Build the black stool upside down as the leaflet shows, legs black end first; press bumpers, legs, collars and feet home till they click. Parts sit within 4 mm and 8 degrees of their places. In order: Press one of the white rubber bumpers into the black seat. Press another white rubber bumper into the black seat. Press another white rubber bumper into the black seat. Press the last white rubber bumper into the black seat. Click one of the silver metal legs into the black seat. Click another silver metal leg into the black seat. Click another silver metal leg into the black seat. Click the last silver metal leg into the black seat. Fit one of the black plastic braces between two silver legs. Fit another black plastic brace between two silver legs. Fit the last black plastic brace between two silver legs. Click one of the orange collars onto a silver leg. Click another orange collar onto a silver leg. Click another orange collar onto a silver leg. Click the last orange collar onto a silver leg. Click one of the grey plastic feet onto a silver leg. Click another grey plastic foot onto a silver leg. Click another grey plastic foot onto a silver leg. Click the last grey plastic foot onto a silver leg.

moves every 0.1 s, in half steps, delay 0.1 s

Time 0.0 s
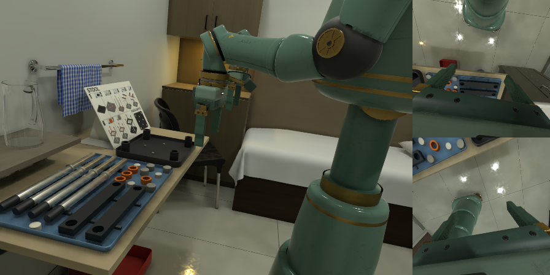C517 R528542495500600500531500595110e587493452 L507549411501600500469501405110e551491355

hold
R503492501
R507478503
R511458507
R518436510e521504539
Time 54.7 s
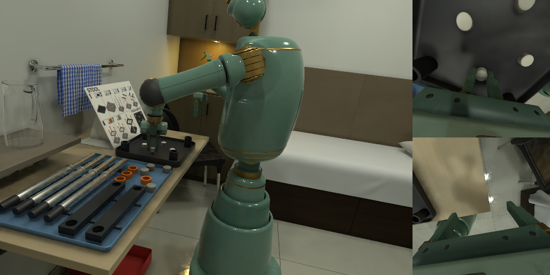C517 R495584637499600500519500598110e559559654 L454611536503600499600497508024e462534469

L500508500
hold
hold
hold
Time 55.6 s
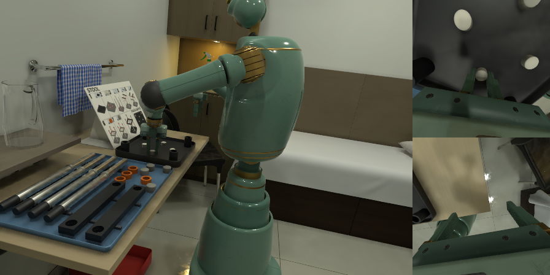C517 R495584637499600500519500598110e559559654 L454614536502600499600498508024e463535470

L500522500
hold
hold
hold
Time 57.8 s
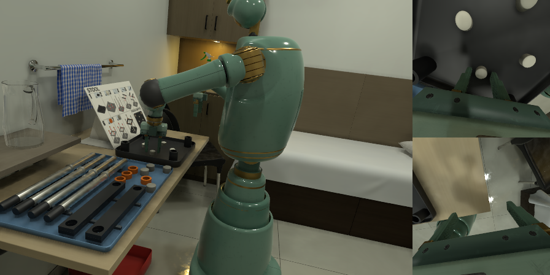C517 R495584637499600500519500598110e559559654 L454611536503600498600498508042e462534470

L496436486
L493434472497502499495
L483446447493504500500
L476462424488504500500
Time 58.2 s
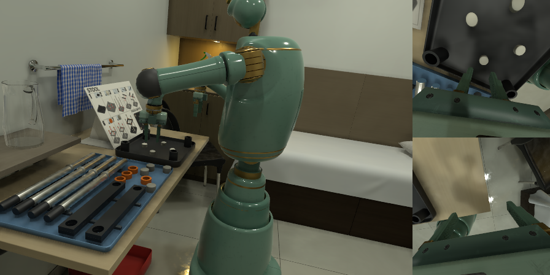C517 R495584637499600500519500598110e559559654 L452597531502600497600498506037e460526465

L471478408486506499500
L467488398486508499500
L465498395484508500500
L464502396484506500500
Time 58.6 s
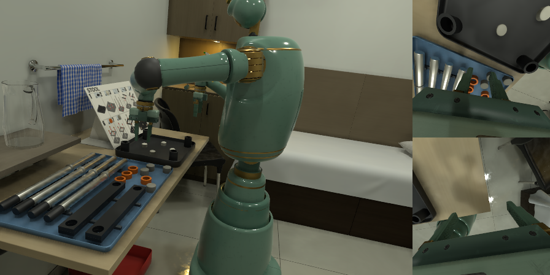C517 R495584637499600500519500598110e559559654 L446592511502599488600498502037e461517453

L464502396484506500500e517484455
L465502395482508501500e518486456
L465500395482508501500
L465500395482506501500
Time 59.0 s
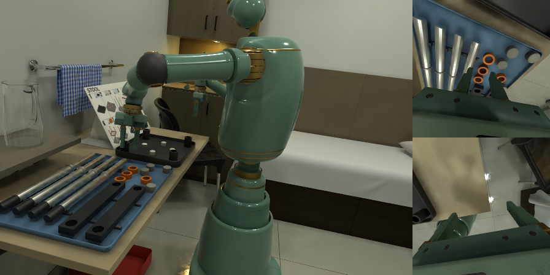C517 R495584637499600500519500598110e559559654 L438593488501597476600498496037e466513442

L465500398482506501500
L464500396482508501500
L464500396483508503500
L467500398483506503500
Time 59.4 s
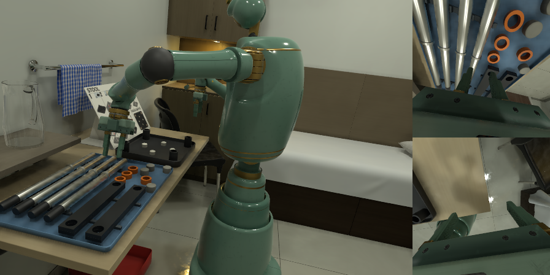C517 R495584637499600500519500598110e559559654 L431594465499593464600498491037e470510434

L467502401483506503500
L468508407485506502500
L474522425488506503500
L482536443489506502500
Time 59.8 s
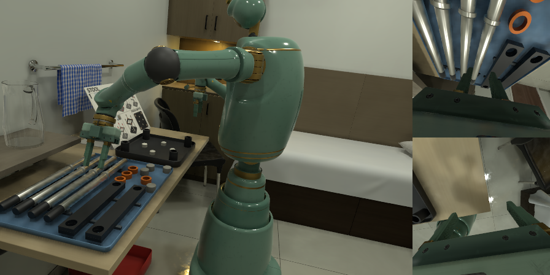C517 R495584637499600500519500598110e559559654 L424595443496589455599498487037e474509430

L488534465
L494526485497502502500
L498514497
hold
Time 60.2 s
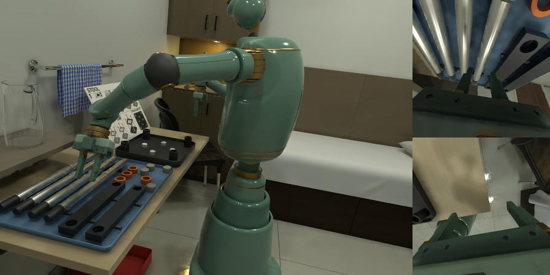C517 R495584637499600500519500598110e559559654 L422602437494587451599498484037e474513430

hold
L500510500
L498520501
L498528501
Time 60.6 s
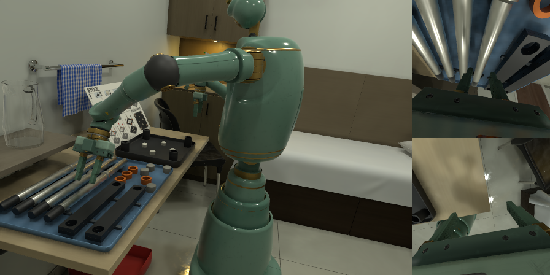C517 R495584637499600500519500598110e559559654 L422604437494587451599498484037e474514431

L498532501
L500532500
L501528502
L503522501
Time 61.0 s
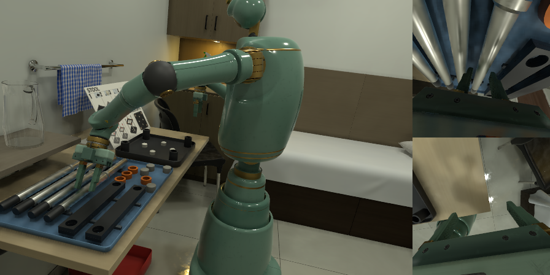C517 R495584637499600500519500598110e559559654 L421611437494587451599498484037e472518433

L502514499
L500508500
hold
hold
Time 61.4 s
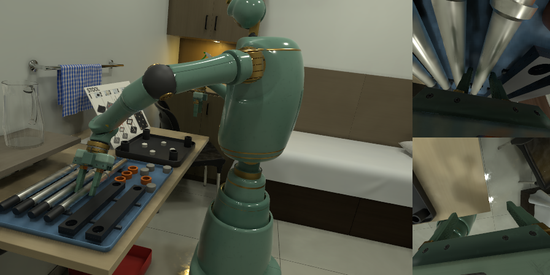C517 R495584637499600500519500598110e559559654 L421614437493587451599498484037e472520434

L502498499500502500463
hold
hold
L500498500
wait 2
L500488500
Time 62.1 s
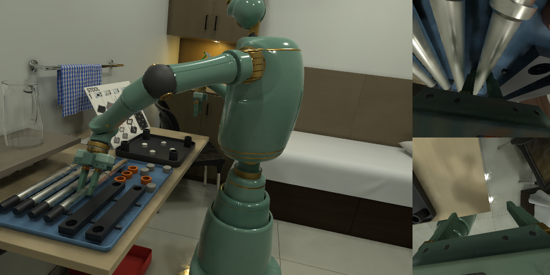C517 R495584637499600500519500598110e559559654 L422614437493587451599498483024e472520434

L501474502
L500454504503498501500
L502440511504498500500
L503438533511500498500
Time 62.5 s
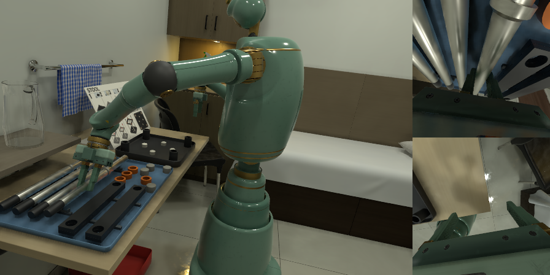C517 R495584637499600500519500598110e559559654 L421609437493587451599499484024e473517432

L507442559517500497500
L511448584525500495500
L511452601531500493500
L512454607533500492500
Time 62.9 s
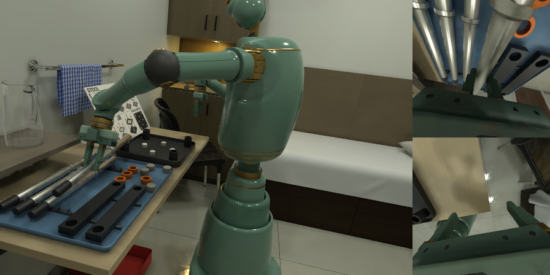C517 R495584637499600500519500598110e559559654 L422596449494593462599499483024e474510430

L514454610533500492500
L514454610533502492500
L513452611535502493500
L514452610535500493500
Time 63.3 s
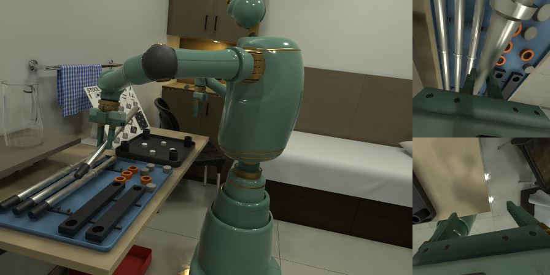C517 R495584637499600500519500598110e559559654 L425586473499599486598498483024e472508432

L514452610535500493500
L514452613534502494500
L513452611533502492500
L514454613535502493500
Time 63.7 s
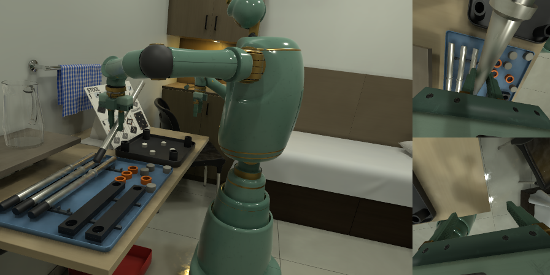C517 R495584637499600500519500598110e559559654 L427576497504599511598498482024e469508436

L515460615535500493500
L516468616535500493500
L514472617535500493500
L515472619535500493500
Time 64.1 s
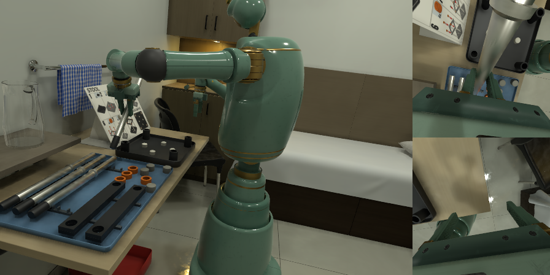C517 R495584637499600500519500598110e559559655 L429567522509593535598497481024e464511444

L515472619537500492500
L515472619537500492500
L514472617535500493500
L516472616535500493500
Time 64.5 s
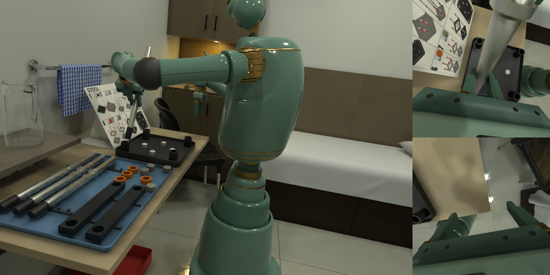C517 R495584637499600500519500598110e559559655 L432562548514581557598497481024e461518455

L516472616535500493500
L514478610534500494500
L512486602532500495500
L509502585525498495500
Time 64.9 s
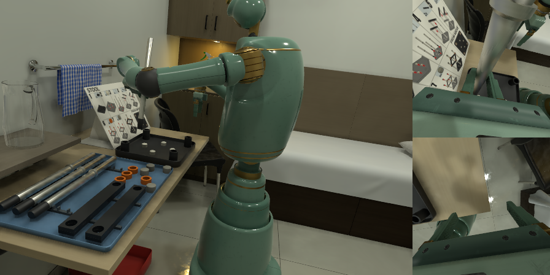C517 R495584637499600500519500598110e559559655 L434557573518563575598497479024e459526469

L509516567519498496500
L506518545512498497500
L505514527506498499500
L503506512
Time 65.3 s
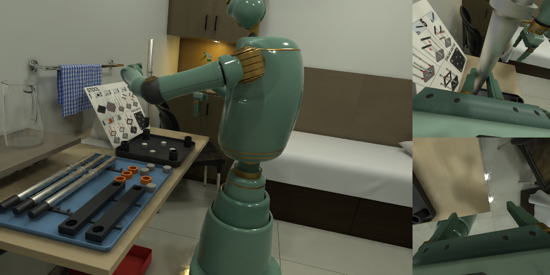C517 R495584637499600500519500598110e559559655 L435559588519551584598497480024e461534480

hold
hold
L500506500
L497514499502502499500
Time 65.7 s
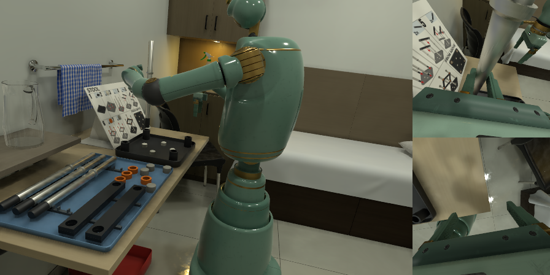C517 R495584637499600500519500598110e559559654 L436560590519550584598497480024e461535482

L497518499
L500516500
L502512499
L502508499
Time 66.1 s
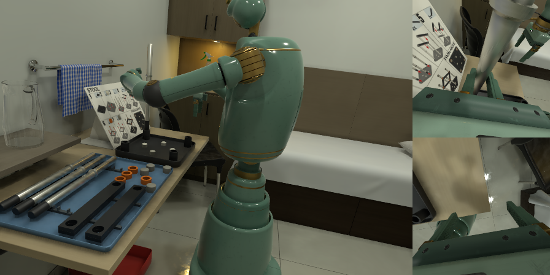C517 R495584637499600500519500598110e559559654 L435564590520550585598497479024e462537483

hold
hold
hold
hold
L502512499
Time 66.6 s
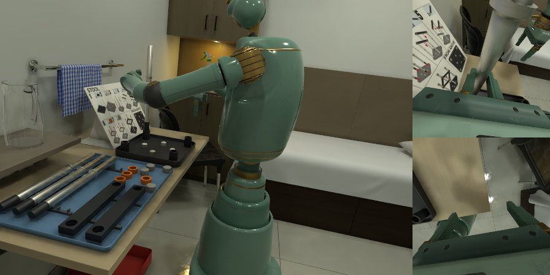C517 R495584637499600500519500598110e559559654 L435565590520550584598497479024e462537483

L502526499
L502538499
L500544500
L500538500
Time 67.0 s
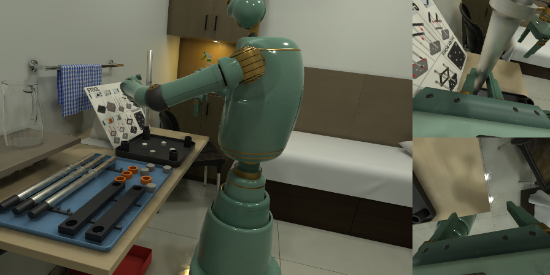C517 R495584637499600500519500598110e559559654 L435572590520550585598497479024e464540484

L502526499
L502518499
L502522499
hold
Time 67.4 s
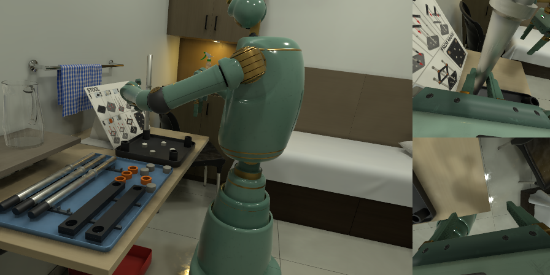C517 R495584637499600500519500598110e559559654 L435576590519549585598497479024e465542485

hold
L500512500
L500504500
L500498500
L500492500
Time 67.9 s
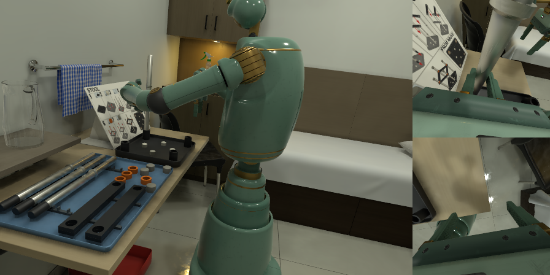C517 R495584637499600500519500598110e559560654 L435576590519549585598497479024e465542484

hold
hold
hold
L502496499
L502500499497500499525
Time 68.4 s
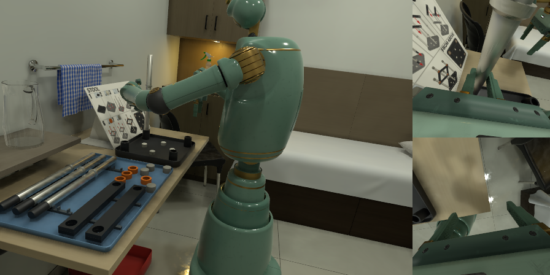C517 R495584637499600500519500598110e559559655 L435576590519549585598498479024e465542484

L502500499
hold
hold
L501502497
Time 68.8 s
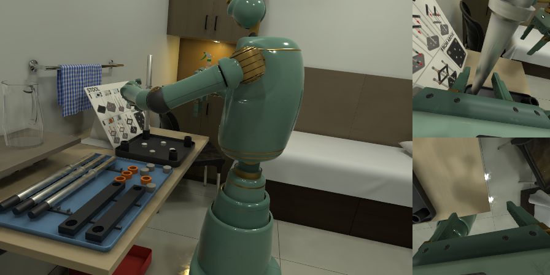C517 R495584637499600500519500598110e559559654 L435575590519550585598497479049e465542485

L499500491
L498498480
L492494463
L487490443497500502488
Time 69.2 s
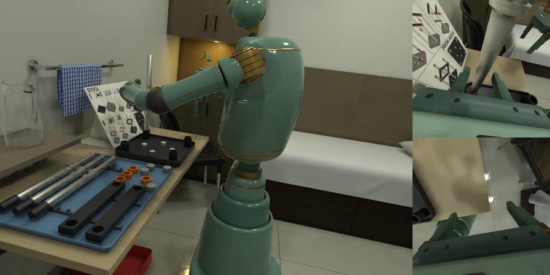C517 R495584637499600500519500598110e559559654 L435575587519550584598497479049e465542483

L483490421490500503500
L481494406481500504500
L482502399473500505500
L480512393467500508500
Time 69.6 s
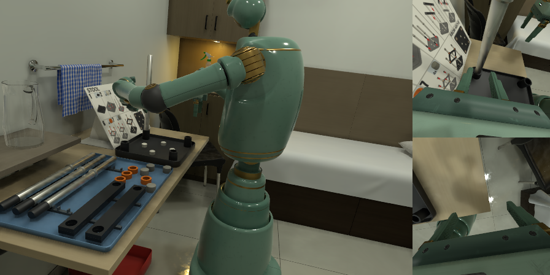C517 R495584637499600500519500598110e559559654 L431574569517559579598498480037e464538469

L479518391465500507500
L478520389465500507500
L480522388465500507500
L480522388463500508500
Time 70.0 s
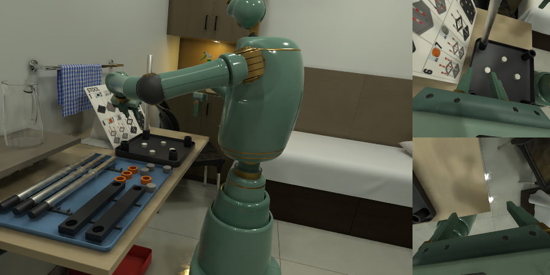C517 R495584637499600500519500598110e559559654 L427578544513578561598498481037e463529456

L478522389463500508500
L480522388462500506500
L480520388462500506500
L479520387463500508500
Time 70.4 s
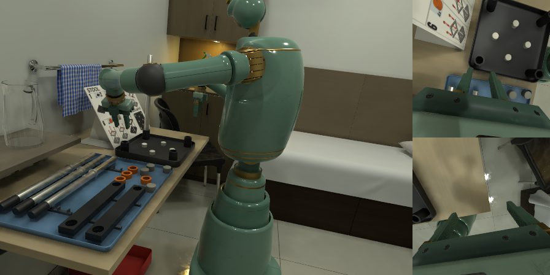C517 R495584637499600500519500598110e559559654 L423583520509592538598498482037e464521447

L480518388465500507500
L479518387463500508500
L478518385463500508500
L479516387462500506500
